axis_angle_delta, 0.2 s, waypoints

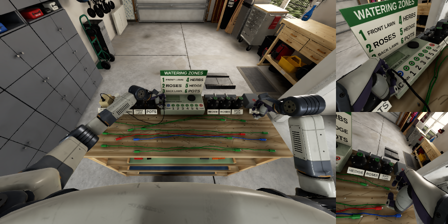R 473 -448 1047, 4 10 -99, 93 -38 -1, 10, tips 17 29 107, 18 65 108, 6 44 74, -10 40 66, -21 39 59. L 626 27 944, -16 -43 -89, -93 38 -1, 6, tips 18 -32 107, 18 -61 108, 7 -45 63, -10 -43 56, -22 -42 51. Base. Head 0 53. Camera 125 0 1523, 60 0 -80, 0 -100 0

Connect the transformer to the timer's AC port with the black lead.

right position: 0.0 0.0 0.0; gripper: 1.1; thumb: 0.0 0.0 0.0; index: 0.0 0.1 0.0; middle: 0.0 0.0 0.0; ring: 0.0 0.0 0.0; little: 0.0 0.0 0.0
left position: 0.1 0.0 0.4; rotation: 0.91 -0.41 0.00 4.9; gripper: 1.0; thumb: 0.0 0.2 0.0; index: 0.0 -0.2 0.0; middle: 0.0 0.1 0.2; ring: 0.0 0.1 0.2; little: 0.0 0.1 0.1
